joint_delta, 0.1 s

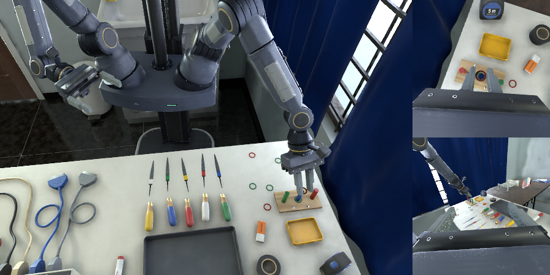R joints 18 11 1 137 90 64 26, 388 -89 1080, 48 88 -7, 88 -48 -2, 110. L joints -1 44 -50 92 68 21 112, 552 500 881, 51 21 -83, 38 -93 0, 23. Torso joints 503. Camera 980 223 1616, -64 -2 -77, -4 100 0

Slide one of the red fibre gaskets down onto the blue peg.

L512503517501514489482498
